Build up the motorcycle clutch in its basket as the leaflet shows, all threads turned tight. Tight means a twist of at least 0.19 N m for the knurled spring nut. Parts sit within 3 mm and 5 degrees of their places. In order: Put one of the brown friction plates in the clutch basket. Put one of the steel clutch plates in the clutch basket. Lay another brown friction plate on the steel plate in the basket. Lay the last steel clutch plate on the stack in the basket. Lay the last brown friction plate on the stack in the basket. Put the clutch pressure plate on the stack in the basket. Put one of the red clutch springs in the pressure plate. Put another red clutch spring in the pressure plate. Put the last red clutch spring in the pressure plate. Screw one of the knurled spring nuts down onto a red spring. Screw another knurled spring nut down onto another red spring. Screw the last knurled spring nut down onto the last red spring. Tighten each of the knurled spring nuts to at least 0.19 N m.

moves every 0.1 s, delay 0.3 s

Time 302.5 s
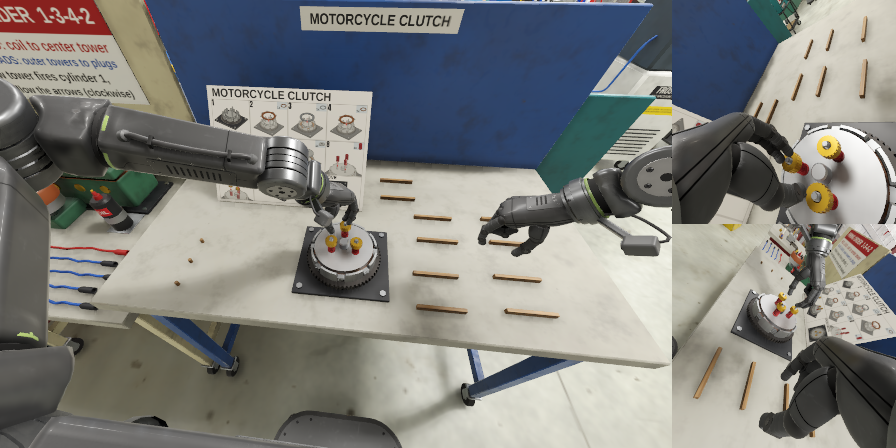C549 R575590316500600500410500543026t513512605i512566605m505537562r492534555l482533550e631547243 L506598339500600499426499433030t513482604i520440605m506439605r492466555l482467550e419533307

hold
hold
hold
Lt499496500i500504500m500505500
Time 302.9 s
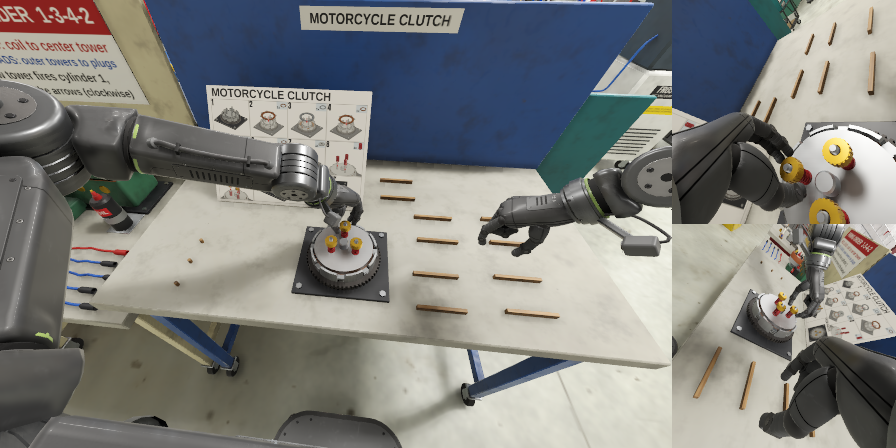C549 R575590316500600500410500543026t513512605i512566605m505537562r492534555l482533550e631547243 L507603340500600500426500433030t513482604i520440605m506439605r492466555l482467550e420535308

L499500499500501500500t499490500i500509500m500510500
L500500499501502500500t500495499i500501500m500502499
L500500499500506500500t501485496i499506498m499507497r500500499l500500499
L499500498500521500500t503475490i498511496m499511495r500500497l500500498
